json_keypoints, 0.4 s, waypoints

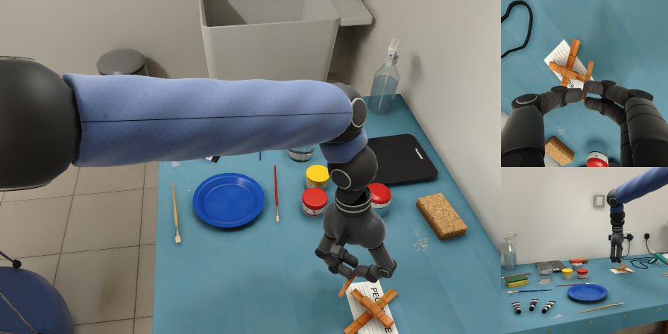R 556 -985 73, 0 -19 -98, -6 98 -19, 0, tips 0 -13 158, 15 7 159, -15 11 160. Camera 77 -1113 817, 55 44 -71, 62 -79 -1
{"arm": {"points": [556.2, -962.2, 191.2, 557.0, -995.0, 75.3, 555.8, -975.4, 71.5], "thumb": [0.0, -13.2, 157.9], "index": [15.2, 7.5, 158.9], "middle": [-15.2, 10.6, 159.8]}}

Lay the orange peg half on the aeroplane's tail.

{"arm": {"points": [580.2, -969.7, 173.9, 570.2, -1009.3, 60.6, 574.5, -990.2, 55.3], "thumb": [0.0, -11.9, 157.0], "index": [15.2, 7.7, 158.8], "middle": [-15.2, 7.6, 158.8]}}
